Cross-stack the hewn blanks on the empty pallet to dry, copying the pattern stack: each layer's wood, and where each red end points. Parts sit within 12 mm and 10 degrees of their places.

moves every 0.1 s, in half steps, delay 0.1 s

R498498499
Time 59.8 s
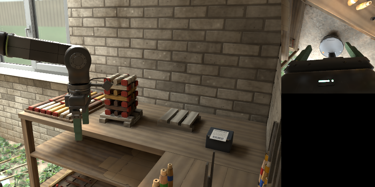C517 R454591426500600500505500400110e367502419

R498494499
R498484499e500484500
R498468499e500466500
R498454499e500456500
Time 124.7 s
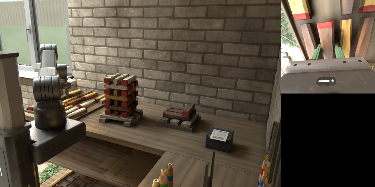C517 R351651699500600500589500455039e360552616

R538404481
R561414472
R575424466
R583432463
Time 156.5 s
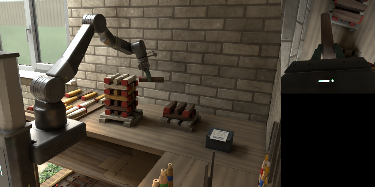C517 R519601641534594496489500401039e437508584

R591534456501518498500
R589534455501518498500
R589536455500518500500
R588538456500518500500
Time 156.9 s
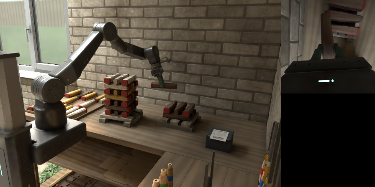C517 R539609631533594491475500403039e450518584

R588538456499518497500
R584536457499518497500
R578534460501518498500
R562526468501516498500
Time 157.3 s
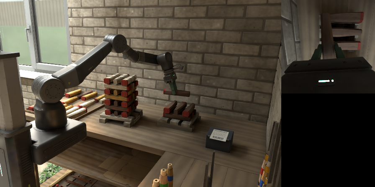C517 R559618622531594487462500408039e464534583

R542516478500510500500
R519506489500504500500
R504500495
hold
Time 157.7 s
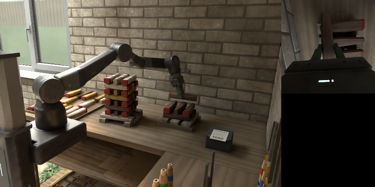C517 R567622618530594485456500410039e471546583

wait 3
R495496502
R493496501
hold
R496496500
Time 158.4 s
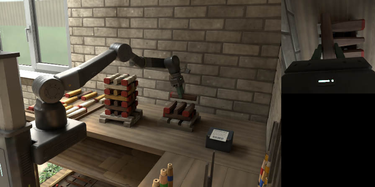C517 R567622618530594485456500410039e471546583

hold
hold
R498516499
R499534497
R499532497
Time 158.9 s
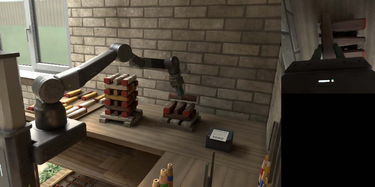C517 R567625618530594485456500410039e471546583

R498518499501500498510
R496506498501500498508
R496498498
hold
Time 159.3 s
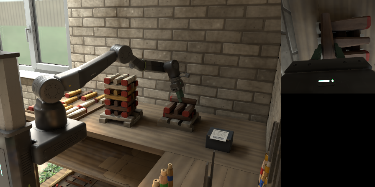C517 R567628618531594485456500410039e472548583

hold
hold
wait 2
R496478500
R496454500
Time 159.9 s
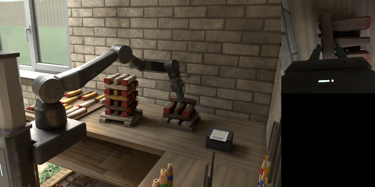C517 R567628618531594485456500410047e472548583

R489434504498496499500
R480430513498492499500
R457440528500486500500
R434458543501480498500
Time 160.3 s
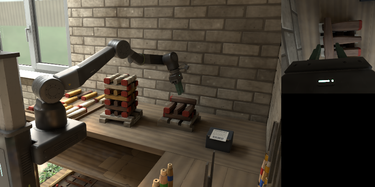C517 R564615620532594486459500409047e469541583

R418476553499478497500
R411492559499478497500
R410502561499480497500
R410504561498480499500
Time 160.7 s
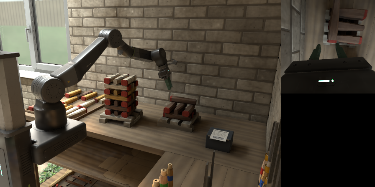C517 R547611633535593491475500403047e458527585

R408506560500478500500
R409508558501478498500
R409510558501478498500
R409512558501478498500
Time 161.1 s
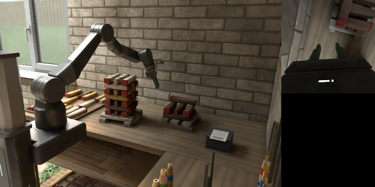C517 R527613646538593497491500400047e446521589

R408512555501478498500
R407512552501480498500
R407514552501480498500
R407516552499478497500
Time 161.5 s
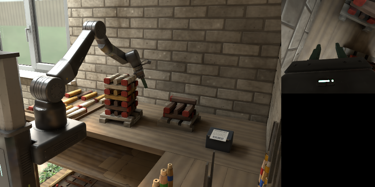C517 R507616658539592503507500400047e435517593

R407514552500478500500
R406514552500478500500
R407516552501478498500
R407516552501478498500
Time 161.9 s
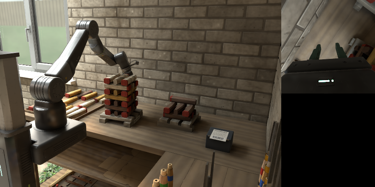C517 R486620670539591509524499403047e424516598

R408516551501478498500
R406516550501480498500
R406516550503480499500
R408516551503478499500
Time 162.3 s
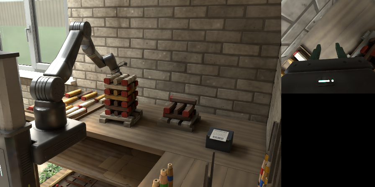C517 R466624682539591516539499408047e414518603

R408516551501478498500
R407516552501478498500
R406516550503478499500
R408516551503478499500
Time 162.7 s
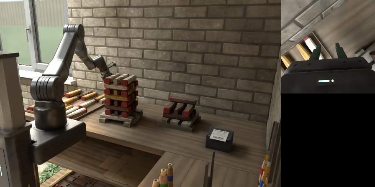C517 R445628693537590523554499416047e403522607

R408520551503478499500
R408522551502478501500
R409522549500478500500
R409522549501480498500
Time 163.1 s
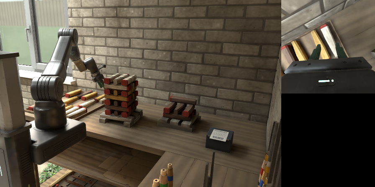C517 R425632705533590530567500426047e393528612

R409526549503480499500
R409526549503478499500
R409526549503478499500
R409526549503478499500
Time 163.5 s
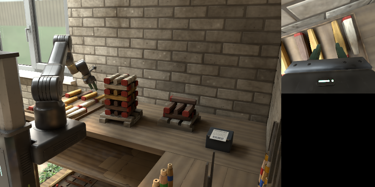C517 R404639716529589535578499438047e383538616

R412526548503478499500
R416524543503478499500
R434518534502482501500
R455512524502488501500
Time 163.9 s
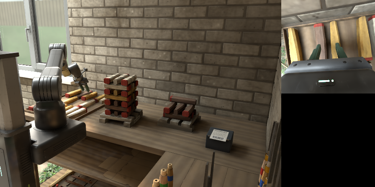C517 R385645727524588541587499451047e373551620

R479504512
R493500501502498501500
hold
hold
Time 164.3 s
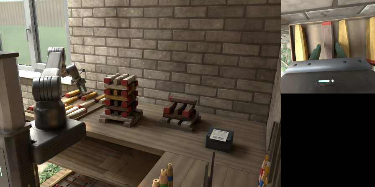C517 R381646729522588542589500455047e371556620

hold
hold
R502496496
R504496495
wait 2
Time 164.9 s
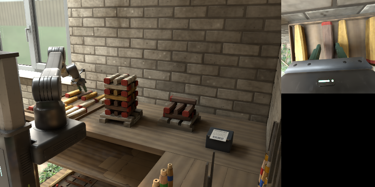C517 R381646729522588542589500455047e371556620

hold
R505514504
R510530512
R513540515
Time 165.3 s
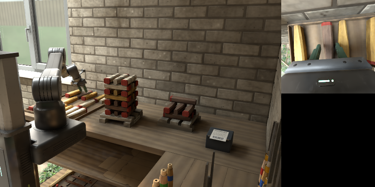C517 R382648730522588542589500455047e371557621

R510536516
R508526511
R505514504
R502504501
